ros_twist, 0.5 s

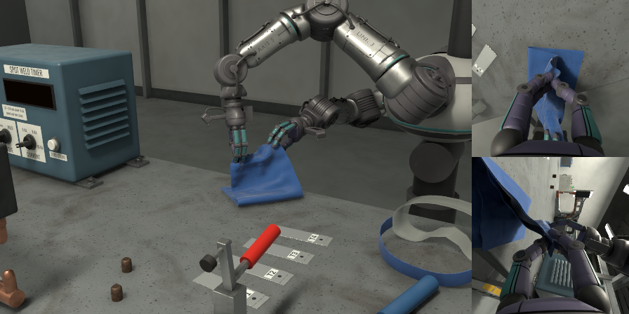R 278 261 955, 21 95 -22, -8 24 97, 0, tips 0 -4 97, 8 3 99, -8 5 98. L 318 338 944, -19 15 -97, 77 -60 -24, 0, tips 0 6 97, 8 -1 98, -8 -2 98. Camera -191 1132 1272, 51 -79 -33, -84 -54 -2

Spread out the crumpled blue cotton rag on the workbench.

right_twist: {linear: {x: -0.082, y: 0.045, z: 0.076}, angular: {x: -0.01, y: -0.49, z: 0.35}}
right_gripper: {position: 0.000}
right_thumb: {thumb_x: 0.000, thumb_y: 0.000, thumb_z: 0.000}
right_index: {index_x: 0.000, index_y: 0.000, index_z: 0.000}
right_middle: {middle_x: 0.000, middle_y: 0.000, middle_z: 0.000}
left_twist: {linear: {x: -0.074, y: 0.040, z: 0.068}, angular: {x: -0.19, y: -0.24, z: 0.05}}
left_gripper: {position: 0.000}
left_thumb: {thumb_x: 0.000, thumb_y: 0.000, thumb_z: 0.000}
left_index: {index_x: 0.000, index_y: 0.000, index_z: 0.000}
left_middle: {middle_x: 0.000, middle_y: 0.000, middle_z: 0.000}
